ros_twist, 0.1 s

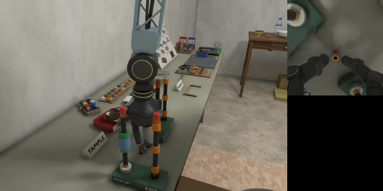R 516 362 45, 5 -3 -100, 86 -50 6, 24, tips 0 -24 175, 30 122 159, 0 23 178, -30 122 160. Camera 180 830 499, 51 -74 -43, -82 -57 0

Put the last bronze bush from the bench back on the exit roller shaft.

twist: {linear: {x: 0.000, y: -0.001, z: -0.034}, angular: {x: 0.00, y: 0.00, z: 0.00}}
gripper: {position: 0.025}
thumb: {thumb_x: 0.000, thumb_y: 0.000, thumb_z: 0.000}
index: {index_x: 0.000, index_y: 0.000, index_z: 0.000}
middle: {middle_x: 0.000, middle_y: 0.000, middle_z: 0.000}
ring: {ring_x: 0.000, ring_y: 0.000, ring_z: 0.000}
